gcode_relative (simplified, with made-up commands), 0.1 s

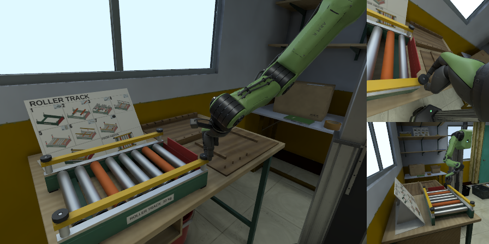R 314 -464 126, -5 -3 -100, -75 -66 5, 6, tips 10 32 123, 16 61 125, 7 45 63, -10 43 56. Base. Camera 821 -191 445, -75 -56 -34, -61 79 4

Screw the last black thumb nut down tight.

G91 G1 X0.0 Y0.0 Z0.0 A0.0 B0.0 C0.0 S12.4
M100 (thumb) 1.5 -4.4 0.8
M100 (index) -0.1 4.6 0.9
M100 (middle) 0.0 0.0 1.0
M100 (ring) 0.7 -0.6 2.1
